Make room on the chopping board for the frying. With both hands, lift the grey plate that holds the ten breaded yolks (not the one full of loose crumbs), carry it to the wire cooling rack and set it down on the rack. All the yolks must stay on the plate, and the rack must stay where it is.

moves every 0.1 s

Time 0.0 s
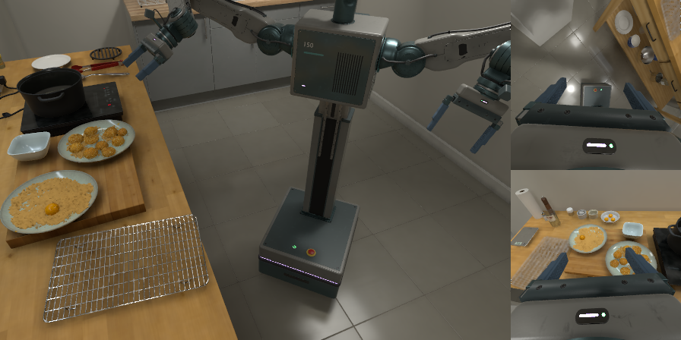C540 R404617503428549451444502583110e428586619 L623632433461590483413470540110e715580499

R501499501 L501499501
R500496501 L501496501
R500489502e500490500 L501490501e499490500
R500480502e500482500 L501481501e499481500
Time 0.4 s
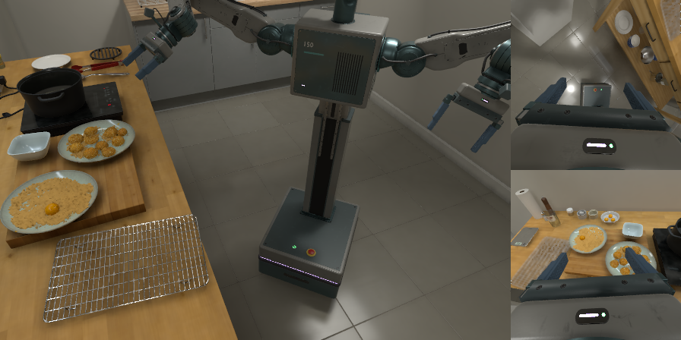C540 R404616503428549451444501583110e428585619 L623631433461591483413470540110e715579499

R501471502e501472500 L501471502e499471501
R501466502e503464500 L501466502e498464502
R501465502e503462500 L501465502e497463502
R501467501e502465500 L501467501e498466501
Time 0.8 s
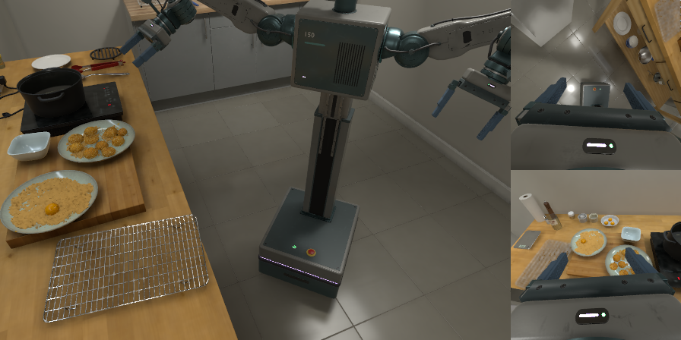C540 R404606504428549451444502583110e429575620 L623621433461591483413470540110e715570500

R501469501e501469499 L500469501e499469500
R500474501e497476499 L500474501e501475497
R500482501e496485499 L500482501e502484496
hold
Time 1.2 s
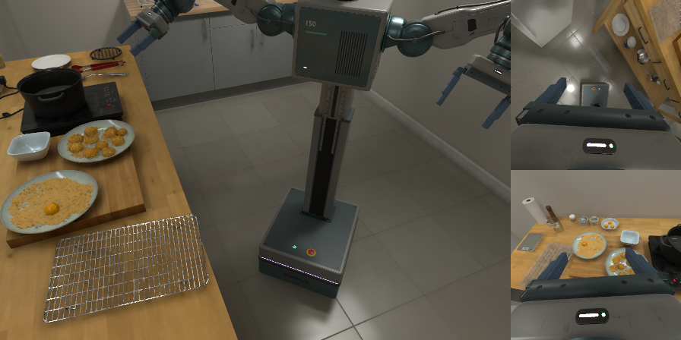C540 R404598503428549451444502583110e428567620 L623613433461590483413470539110e715562500

hold
L501498501
hold
hold
R499503501497502499460 L503496493498499503460
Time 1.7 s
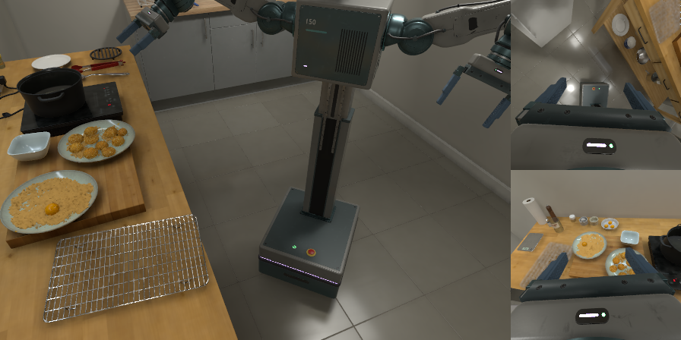C540 R404598503428549451444502583110e428567619 L623613433461590483413470540110e715561499

R496509500495504496460 L505494482497498506460
R492520498491507493460 L510491464494497512460
R489528496487510491500 L515490449493495517460
R488532497486512490460 L517492441492494519460
